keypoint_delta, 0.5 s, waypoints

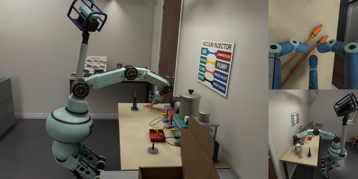R 177 592 1806, -47 76 46, 33 -34 88, 20, tips 0 -18 132, 15 9 133, -16 9 132. Base. Camera 1439, 1 25 97, 100 -4 0

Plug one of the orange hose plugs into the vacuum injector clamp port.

R479517513498500496500497504t500499501i500500500m500500500 B500500500
